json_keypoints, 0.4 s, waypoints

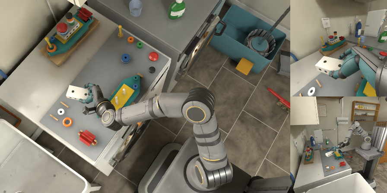R 616 20 146, 70 30 -65, 40 -92 0, 27, tips 13 12 105, 12 65 105, 5 38 53. Base. Camera 244 220 1264, 14 -28 -95, -82 -57 5
{"arm": {"points": [532.0, -16.5, 224.3, 606.5, 41.3, 146.5, 625.0, -1.7, 146.4], "thumb": [13.0, 11.7, 104.5], "index": [12.1, 64.6, 105.1], "middle": [5.4, 37.6, 52.7]}, "base": [0.0, 0.0, 0.000]}

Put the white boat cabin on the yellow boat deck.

{"arm": {"points": [524.2, -78.4, 258.0, 573.4, 0.4, 180.5, 596.6, -20.6, 180.2], "thumb": [14.1, 29.2, 101.5], "index": [14.7, 48.1, 102.3], "middle": [5.4, 37.1, 53.4]}}
